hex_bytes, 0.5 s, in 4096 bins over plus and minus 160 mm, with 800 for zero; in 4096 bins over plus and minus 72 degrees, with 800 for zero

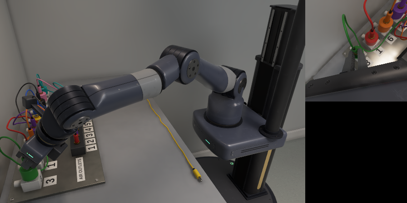R -296 406 443, -62 77 16, 24 -1 97, 11. Base. Camera 498, 0 48 88, 100 0 0

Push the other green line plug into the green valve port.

7FE8057F0801806803CDF800800800
